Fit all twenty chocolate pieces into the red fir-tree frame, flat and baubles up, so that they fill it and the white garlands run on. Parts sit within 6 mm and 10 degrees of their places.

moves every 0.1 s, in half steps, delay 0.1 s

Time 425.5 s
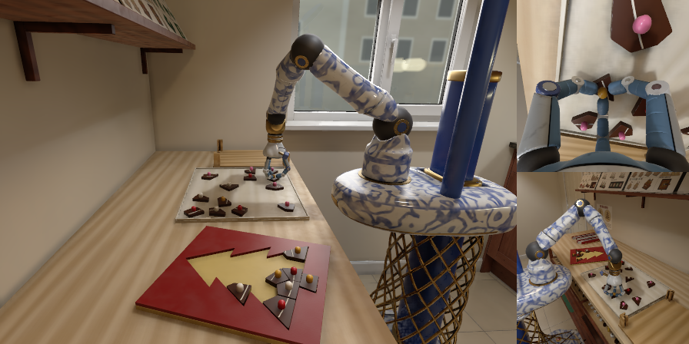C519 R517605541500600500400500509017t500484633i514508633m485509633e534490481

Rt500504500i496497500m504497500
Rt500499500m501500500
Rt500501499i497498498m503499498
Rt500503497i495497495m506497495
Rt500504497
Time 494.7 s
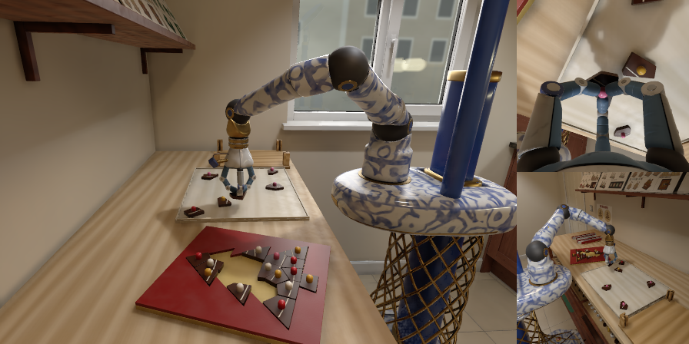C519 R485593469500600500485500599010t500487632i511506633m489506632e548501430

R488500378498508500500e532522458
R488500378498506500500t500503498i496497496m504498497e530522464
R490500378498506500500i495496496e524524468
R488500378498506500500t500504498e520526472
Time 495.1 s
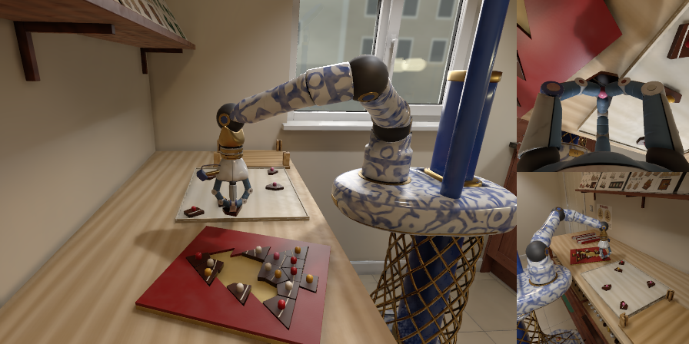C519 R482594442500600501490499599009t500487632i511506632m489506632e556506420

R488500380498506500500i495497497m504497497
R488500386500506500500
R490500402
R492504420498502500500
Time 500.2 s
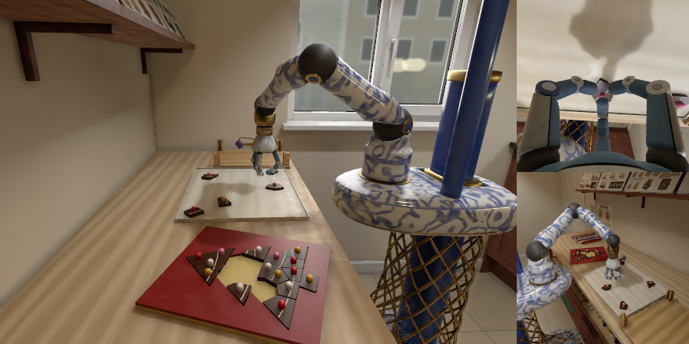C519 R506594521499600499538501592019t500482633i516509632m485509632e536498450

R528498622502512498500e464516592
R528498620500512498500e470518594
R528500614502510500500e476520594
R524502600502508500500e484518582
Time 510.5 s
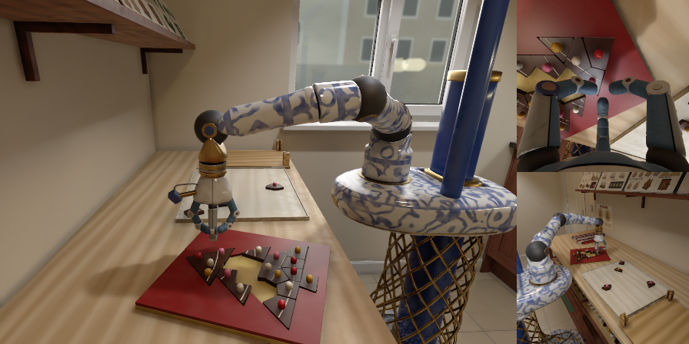C519 R472594411498600498488501599020t500482632i516509633m485509632e554516417

R456498608502484500500
R456498608502484500500e452504546
R456500608502486500500e450508550
R458500604500488500500e452508554
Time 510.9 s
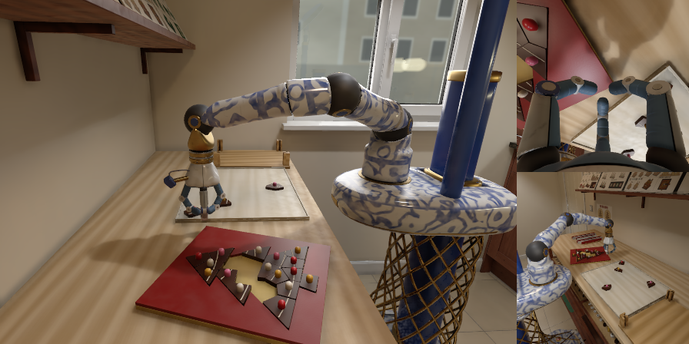C519 R463593436500600500476500597020t500482632i516509633m485509632e543515427

R460500598500490500500
R464502584500492500500
R472506568500494500500
R482514544502496502500
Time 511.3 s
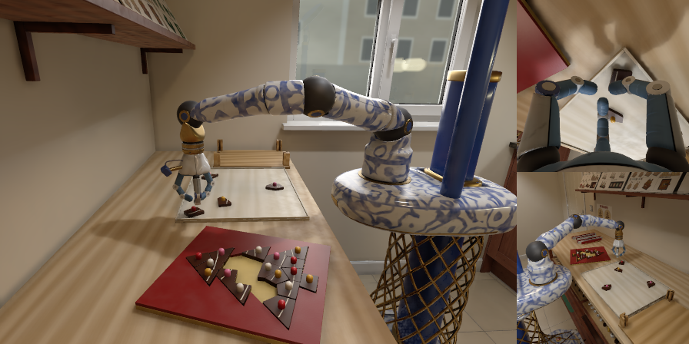C519 R454594457500600500468501595020t500482632i516509633m485509632e532517440

R492520522
R498514508500500500500
hold
hold
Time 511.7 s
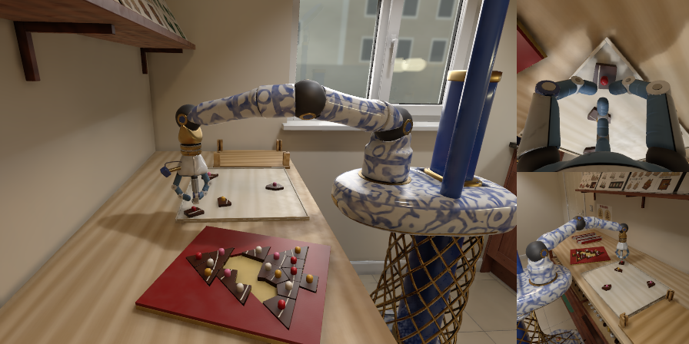C519 R452597464500600500466500594020t500482632i516509633m485509632e529520444

R500500498
R500502498
R498514500
R496526500
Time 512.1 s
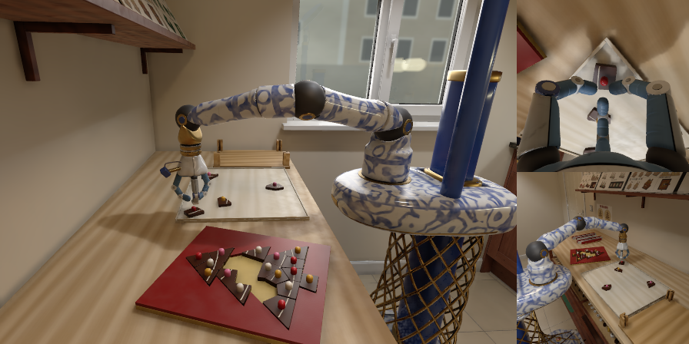C519 R452598464500600500466500594020t500482632i516509633m485509632e529520444

R496528500
R498524500
R500518500
R500510500
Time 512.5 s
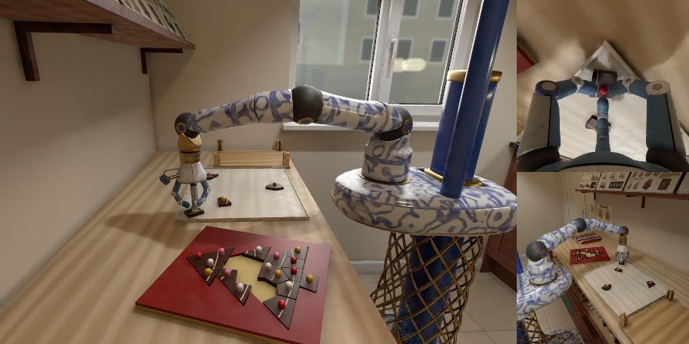C519 R451603463500600500466500594020t500482632i516509633m485509632e528523444

hold
hold
Rt500503500i498498500m502499500
Rt500505500i496497500m504498500
hold
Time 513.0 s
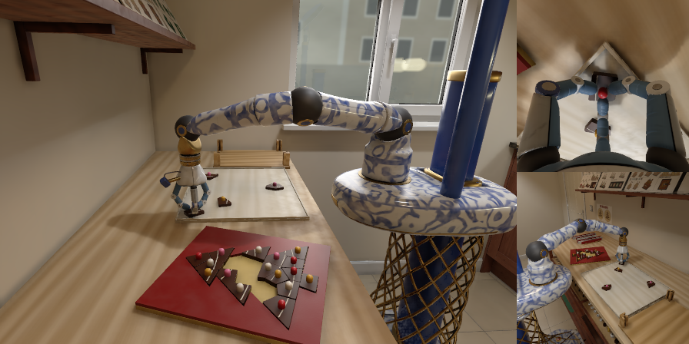C519 R451605463500600500466500594019t500483632i515509633m485509632e528524444

Rt500504500i496498500m504498500
Rt500504500i495498500m502499500
Rt500500499i499500499m501499499
Rt500501498i496498497m504497497
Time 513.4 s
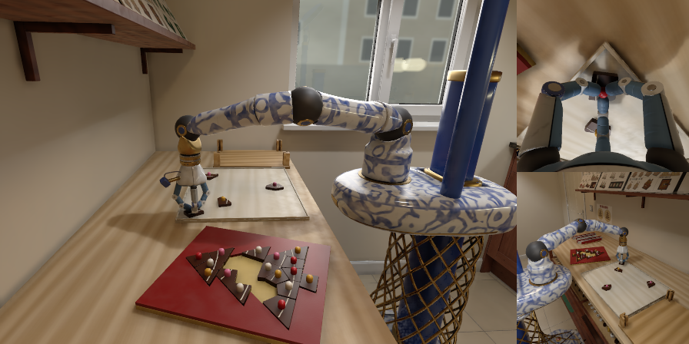C519 R451604463500600500466500594010t500488633i511507634m488507633e528524444

hold
Ri497498497
Rm503499498
hold
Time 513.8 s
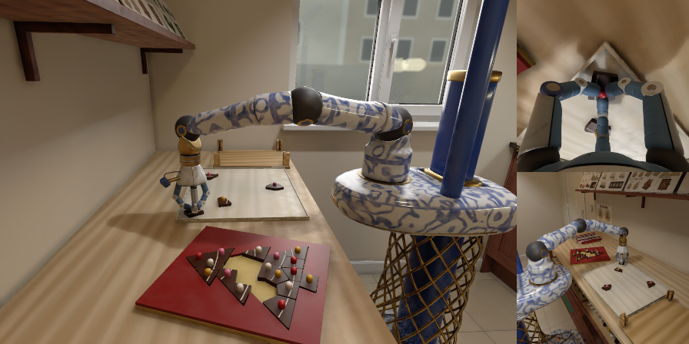C519 R451605463500600500466500594010t500487632i511506632m488506632e528524444

hold
R502474498500498500500
R506450490500496500500e512478488
R524450460500490500500
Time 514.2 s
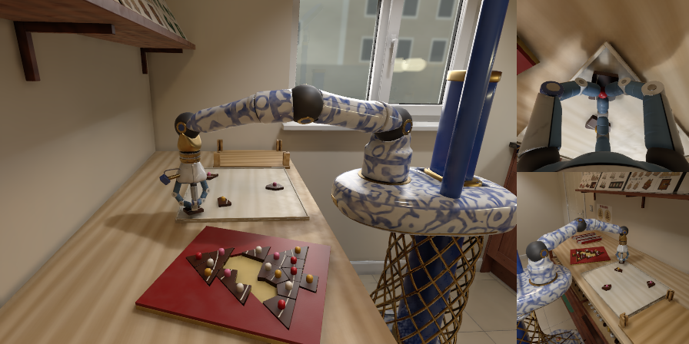C519 R451601463500600500465500594010t500487632i511506632m488507632e528522444

R540460428500484500500
R552476406500478500500t500502499m504498498
R558490396500474500500i496498498m504498497
R560498394502472498500i497498499m503498498e560484438
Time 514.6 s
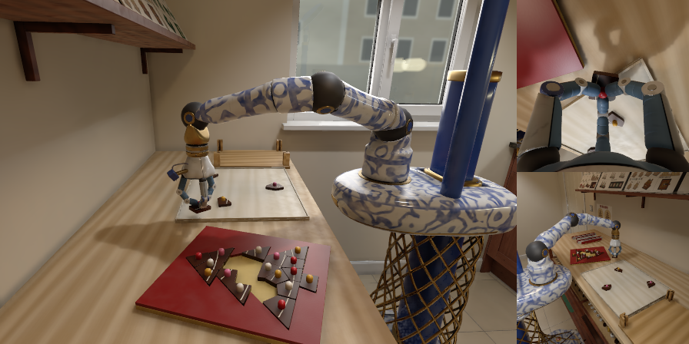C519 R460594446499600500453500588010t500487632i511506632m488507632e537514434

R560500394500470498500e560492442
R558500394500470500500
R558498396500470500500
R560500394500470498500
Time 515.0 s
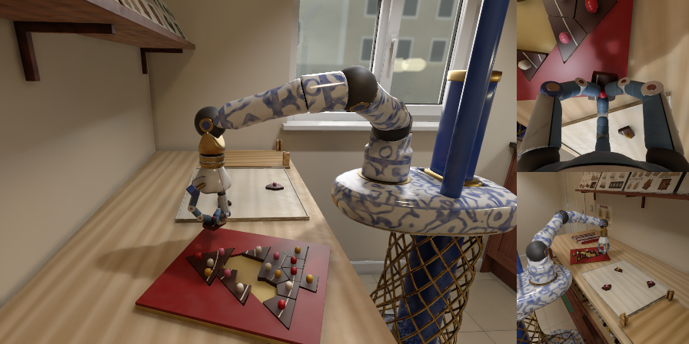C519 R473594422499600500434499575010t500487632i511506632m488506632e551511421

R560500394500472498500e550500466
R556500398500474500500e548504468
R554500404498476500500e542506472
R548500416498482498500
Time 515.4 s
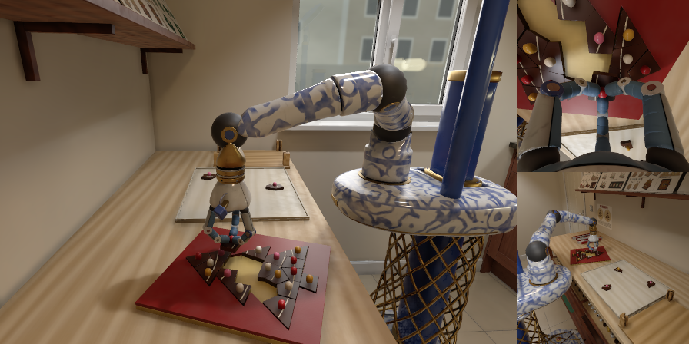C519 R486594399499600501420499560010t500487632i511506632m488506632e563510413

R538504430500486498500
R524514454500492500500
R512520478
R504514494498498500500
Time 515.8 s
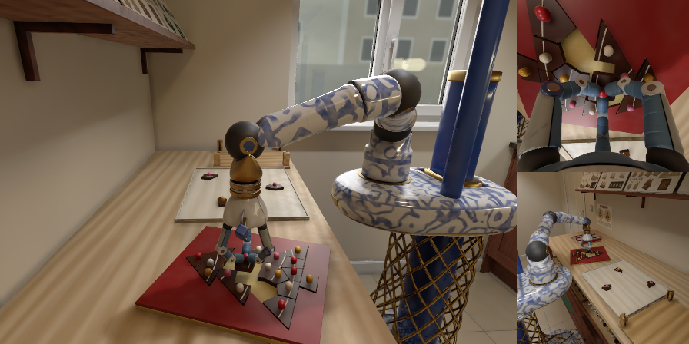C519 R493596386500600501415499552010t500487632i511506632m488506632e568512409

hold
hold
hold
R500508500500504500500
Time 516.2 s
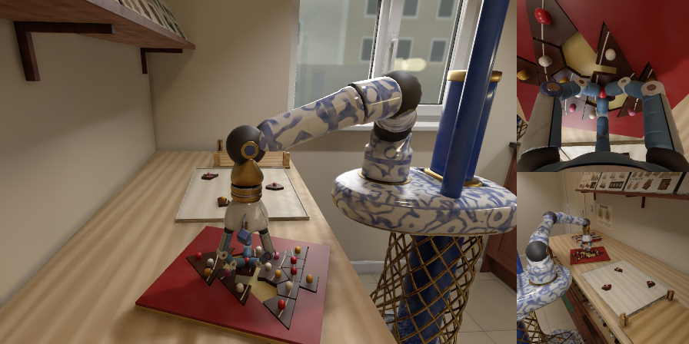C519 R493597386500600500414500552010t500487632i511506632m488506632e569513409

R502516500500506500500
R502516500
R500514500
R500516500
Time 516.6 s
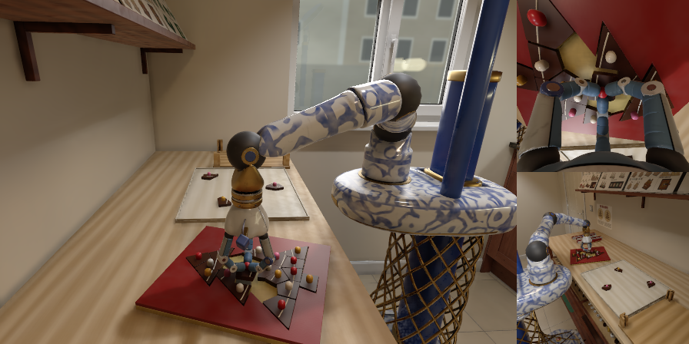C519 R494600385500600500416500554010t500487632i511506632m488506632e569514409

R500516500
R500512500
R500506500
R500502498
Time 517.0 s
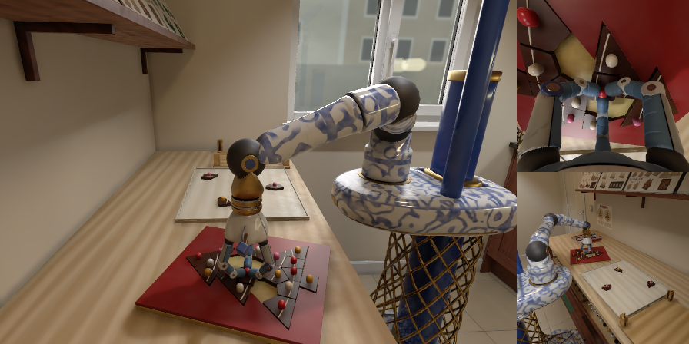C519 R494603385500600500416500554010t500487632i511506632m488506632e568516408

R500502498t500501499i498499498m502499499
Ri499499500m501500500
Rt500499500i501500500m499500500
Rt500499500i501501500m499501500
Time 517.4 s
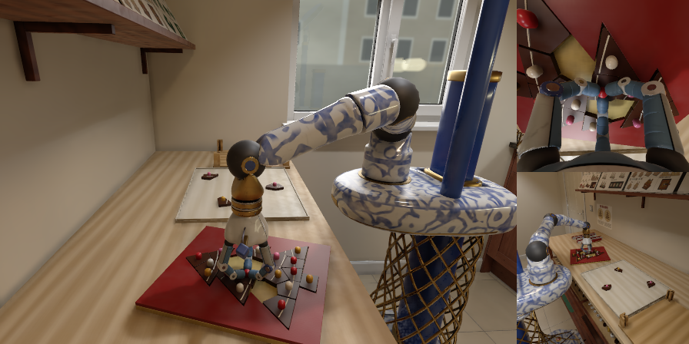C519 R493604385500600500416500554011t500487632i512506633m488507632e568516408

Rt500498500i502501500m498501500
Rt500498500i502501500
Ri502501500
Rt500499500i502501500
Rt500499500i501501500
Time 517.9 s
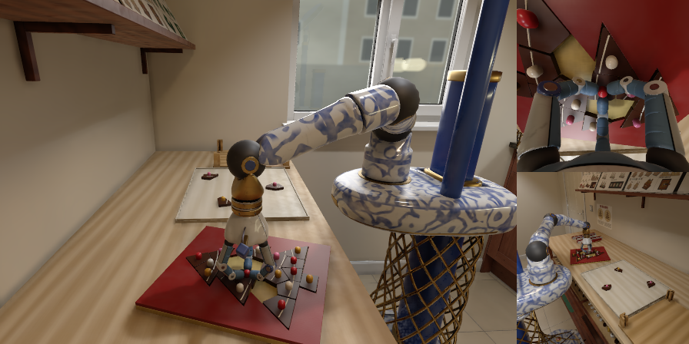C519 R493604385500600500416500554016t500484632i515508633m486508633e568516408

hold
Rm499501500
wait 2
R498472504t500499501i501501500
R496448516500502500500
R486452554500506500500t500499500e502470510
R474466590500508500500
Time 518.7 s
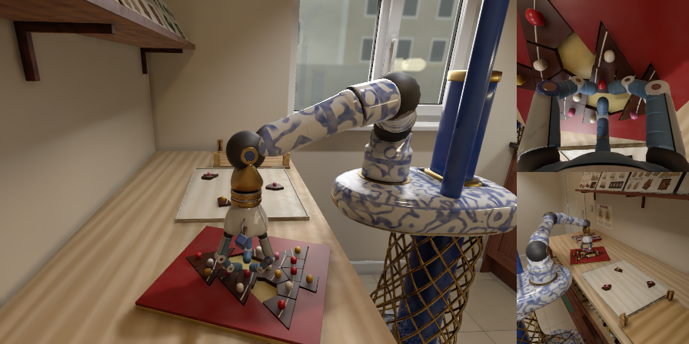C519 R493598386500600500416500554019t500483633i515509633m485509633e568513409

R468482610500510502500
R468494620500512502500
R468500622500512502500e470484524
R466500622502512502500
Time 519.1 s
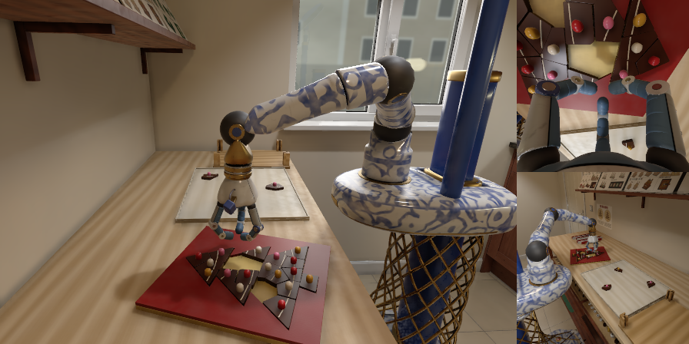C519 R487594410499600499421499561019t500482632i516509633m485509633e565505414

R466500624502514502500
R468500622500514502500e454492536
R466498622500514502500e452498538
R466500622500516502500e448500544
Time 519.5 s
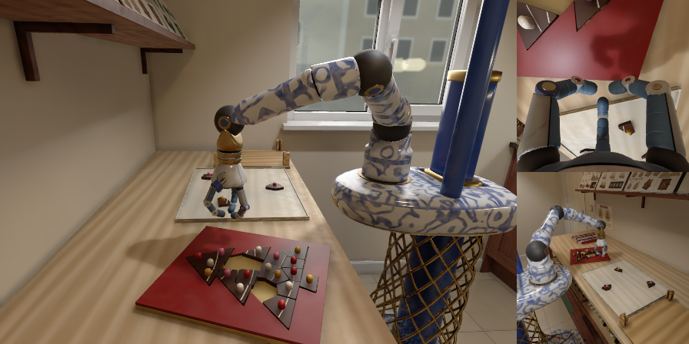C519 R479594437497600499427499568019t500482632i516509633m485509633e556503421

R466500622500516502500e448500550
R466498622500516502500e446506554
R466498622500516502500e446510556
R466500622500516504500e446512562
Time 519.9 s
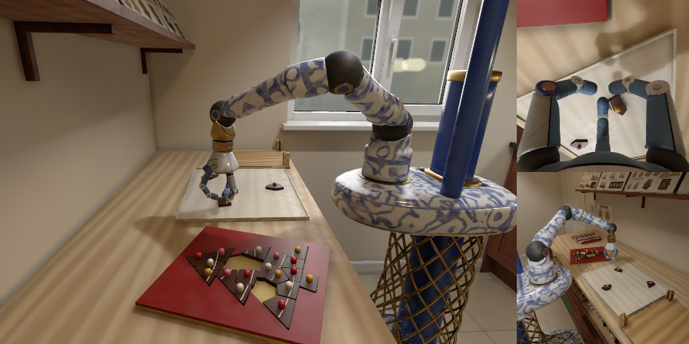C519 R472594464496600499436499577019t500482632i516509633m485509633e544503432

R466500624500516504500e448514568
R466500624500516502500e450518574
R466498622498516502500e452522580
R466500622498514504500e456526586
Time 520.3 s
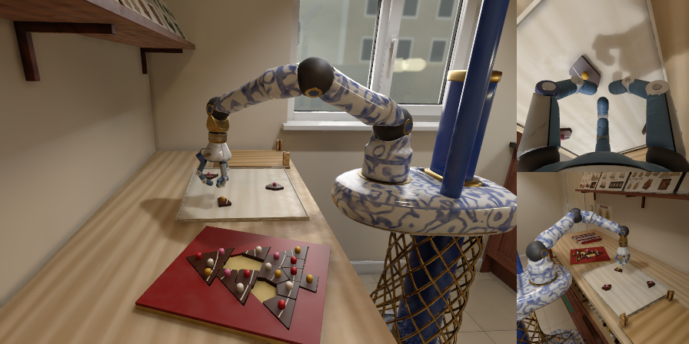C519 R465594492495600499446498584019t500482632i516509633m485509633e532507448

R466500622500514504500e460528592
R468498622500514502500e466532598
R466498620500512504500e472534604
R468500616500510504500e480538608
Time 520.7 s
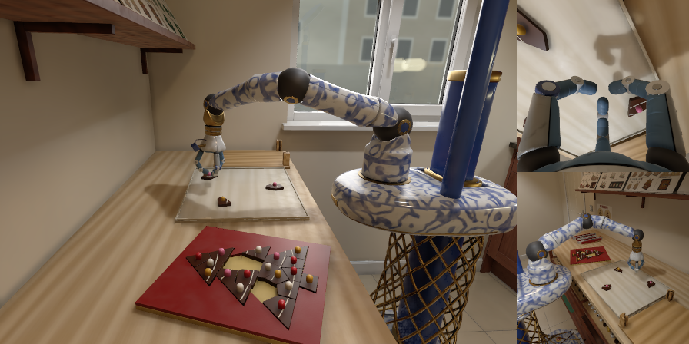C519 R457593519494600498455499590019t500482632i516509633m485509633e523513469

R472502602498508504500e488542604
R476504584498506504500
R484512554500504502500
R492520528
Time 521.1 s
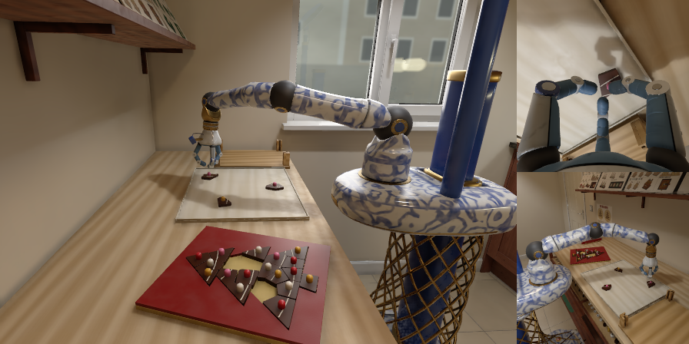C519 R452594542492600498461499592019t500482632i516509633m485509633e520523493

R496516510
hold
hold
hold
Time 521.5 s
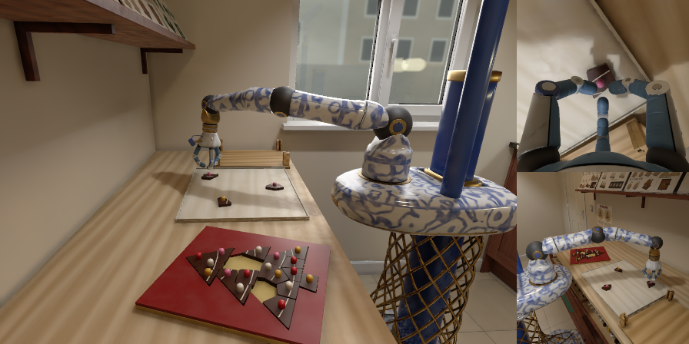C519 R450597546492600498462499592019t500482632i516509633m485509633e520526498

hold
R502512500
R504526498
R504530498
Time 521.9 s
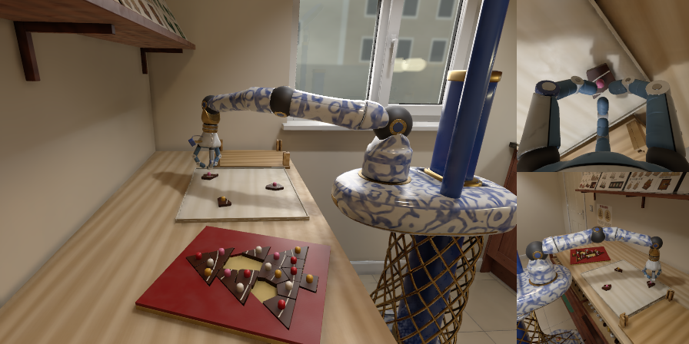C519 R451598546492600498462499592019t500482632i516509633m485509633e520526497

R502526498
R500518500
R500510500
hold
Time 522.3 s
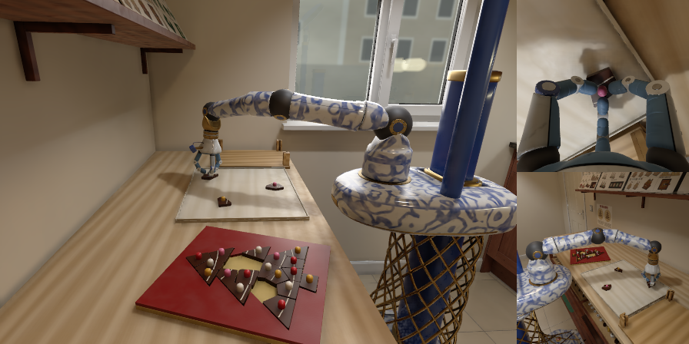C519 R451604545492600498462499592019t500482632i516509633m485509633e519529497

hold
Rt500503500i497499500m502498500
Rt500505500i495497500m504497500
Rm504497500
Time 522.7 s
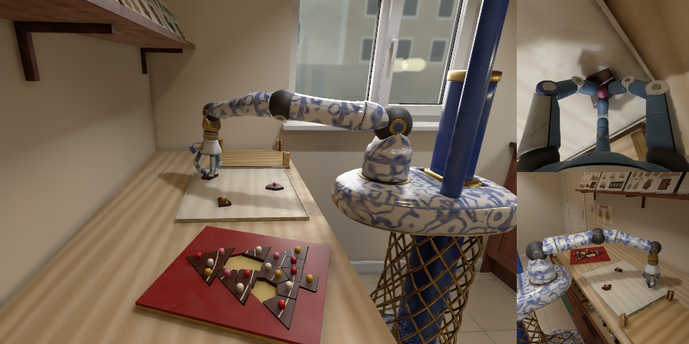C519 R451604545492600498462499592017t500484632i514508633m486508633e519529497

R500500500t500504500i495497500m505498500
Rt500499500i495497499m500500499
Rt500501499i498499498m503499498
Rt500503498i496498496m505497496
Rt500503498
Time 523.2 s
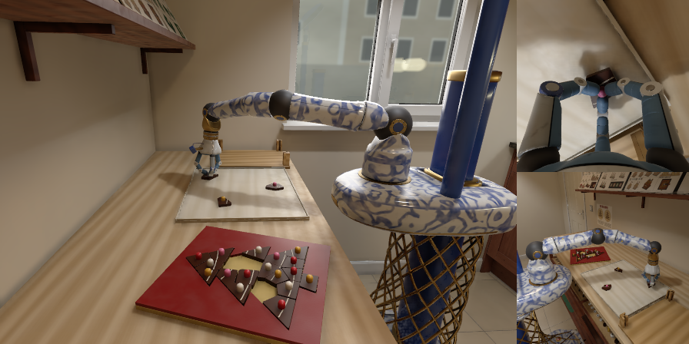C519 R451604545492600498462499592010t500486632i510506633m488507633e519529497

hold
Ri497498498m504498498
hold
hold
R502474498
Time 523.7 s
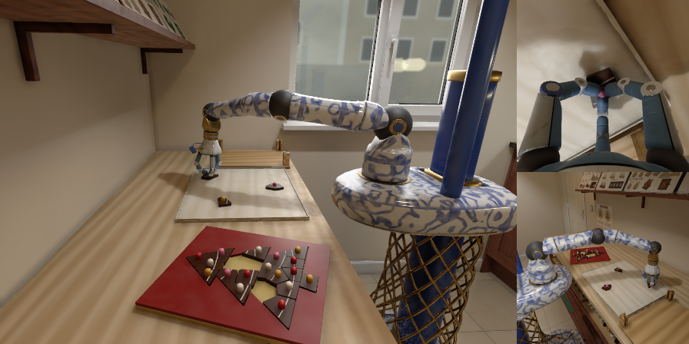C519 R451605545492600498462499592009t500487632i510506632m489506633e519529497

R504452490500496500500
R514450456500488500500
R522460422500480500500e506444408
R530476396500474500500e510446394
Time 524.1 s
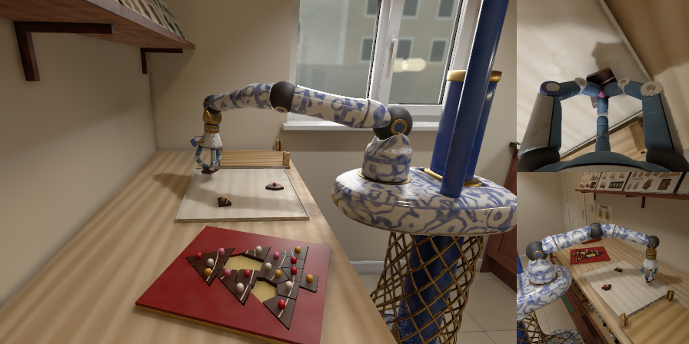C519 R453596539491600497456499590009t500487632i510506632m489506633e520522491

R534490386500468498500i496498497m504497497e520450394
R536498384500466498500t500503498m505497496e526456400
R536500384500464498500i495498497e532462408
R536500384500462498500
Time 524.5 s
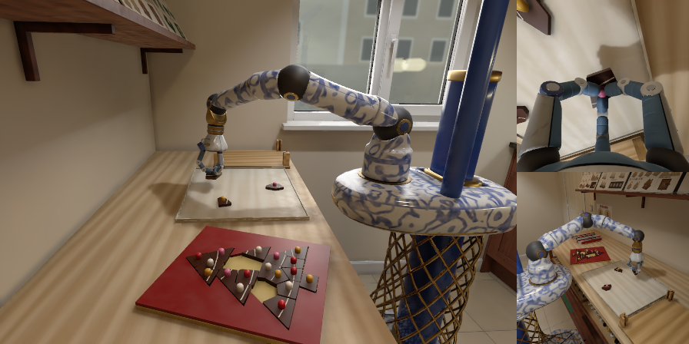C519 R460593514491600496436498577009t500487632i510506632m489506632e524510468

R536500382500460498500
R536500382500460498500e542470428
R536500384500458498500e544476432
R534500386500458498500e546476442
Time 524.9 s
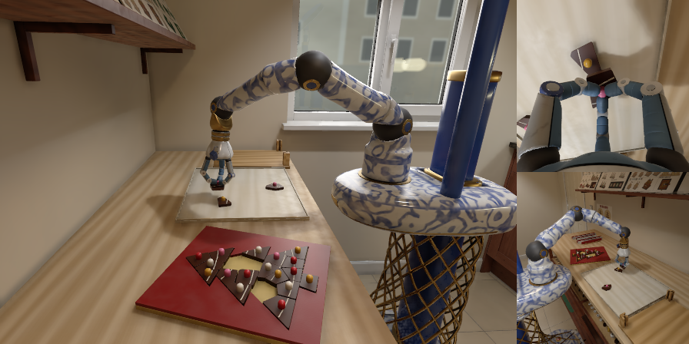C519 R468593488493600494416498554009t500487632i510506632m489506632e533502451

R534500386500458498500e546478448
R534500386500458498500e546482450
R534498386500458500500e546482454
R534498386498458500500e546486458
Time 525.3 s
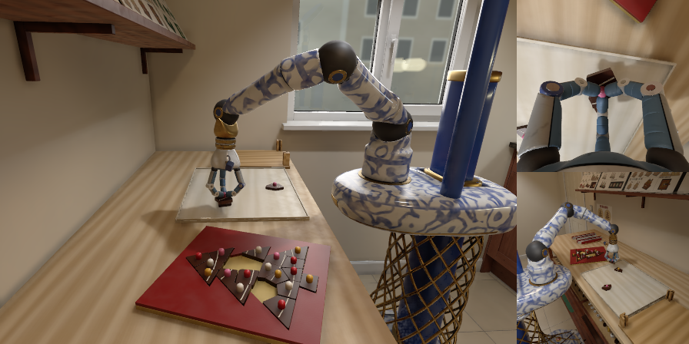C519 R475594463496600493403498525009t500487632i510506632m489506632e544497438

R534500386498460498500
R534500388500462498500
R534498386500462500500
R534498386498464500500e540502466
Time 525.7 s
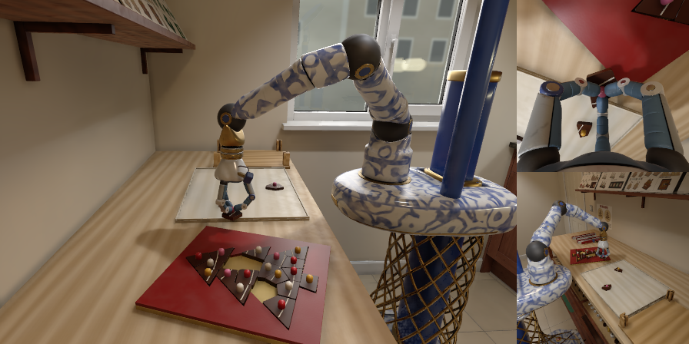C519 R483594437499600492400498494009t500487632i510506632m489506632e554495429

R534500388498466500500e536508464
R534500390500470500500e532510468
R532500396500474500500e528510474
R528502410498478500500e522514478
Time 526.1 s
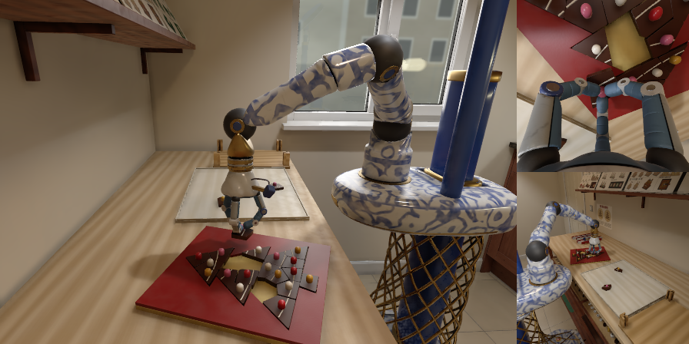C519 R490594412501600492405498469009t500487632i510506632m489506632e562496422

R522504426498482500500i496497497
R514510452498490500500
R508518476500496500500
R502514492500498500500
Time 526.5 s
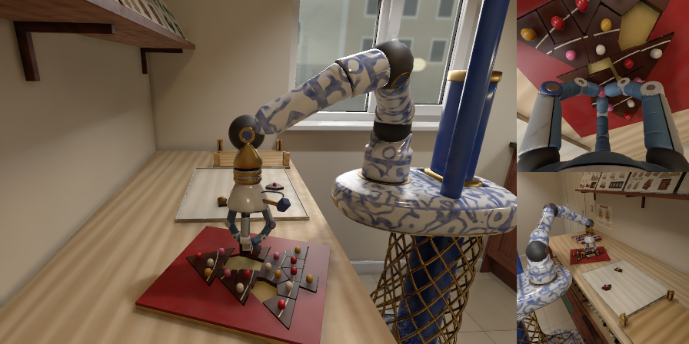C519 R494595398502600492409498459009t500487632i510505632m489506632e566499417

hold
R500500502498500500500
hold
hold
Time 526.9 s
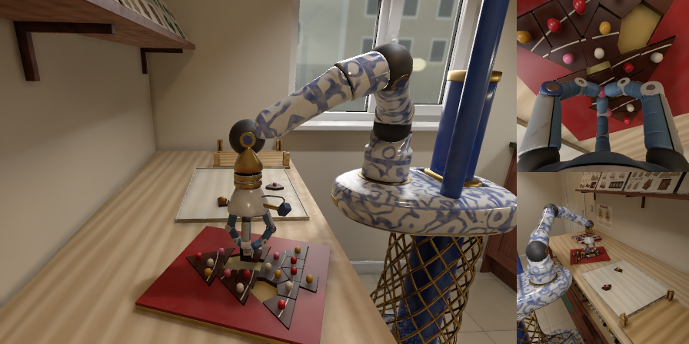C519 R494597398502600492409498458009t500487632i510505632m489506632e566500417

R500508502494496498500
R500518504490494496500
R500518504
R500516502
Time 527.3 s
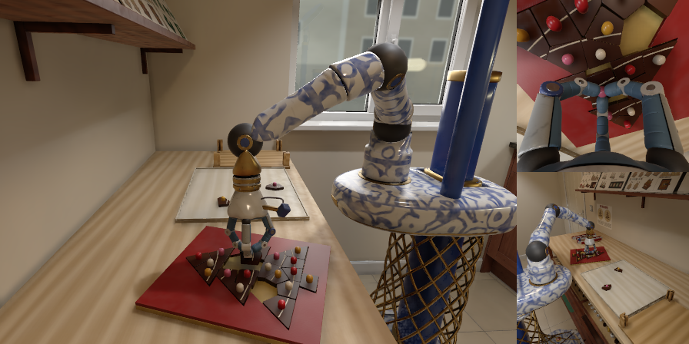C519 R494600398504599487410498456009t500487632i510505632m489506632e564500418

R500514500
R500514500
R502512500
R504508500
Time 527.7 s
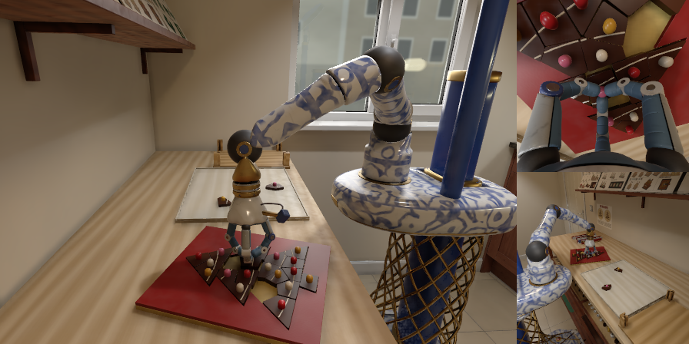C519 R494603398504599487410498456009t500487632i510505632m489506632e563501418

R504504500500502500500
Ri497498498m504497497
R502500500t500501499i499499499m501499499
Rt500499500i500501500m499500500
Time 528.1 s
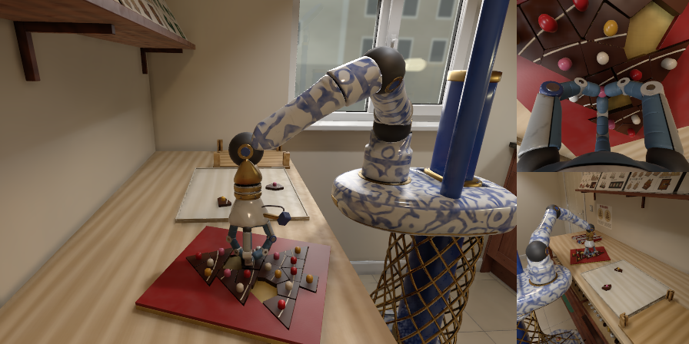C519 R495604398504599487410498457009t500487632i510505632m489506632e563501418

Rt500499500i501501500m499501500
Rt500498500i502501500m498501500
Rt500497500i502501500m498501500
Rt500498500
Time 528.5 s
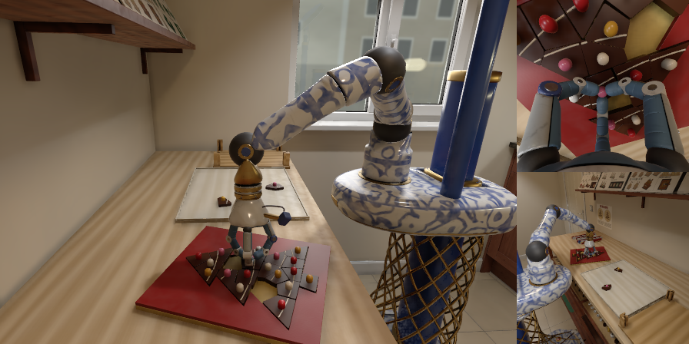C519 R495604398504599487410498457013t500485632i512507632m487507632e563501418

Ri502501500m499501500
Ri502501500
hold
Ri501501500
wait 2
R498474504t500499501i501501500m499501500
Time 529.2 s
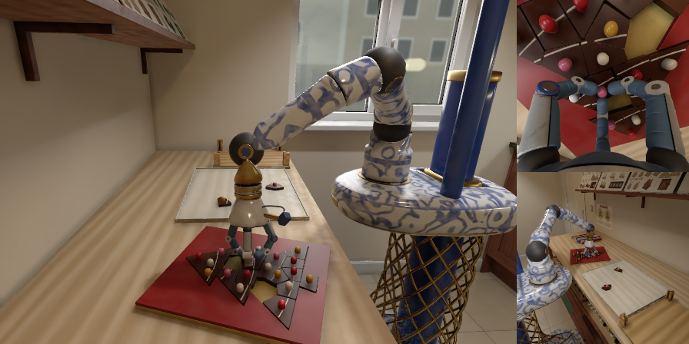C519 R495604398504599487410498457017t500483632i515508633m486508632e563501418

R496452514500496500500e510476508
R488452546500488502500
R478464578502480504500
R470478602504472504500
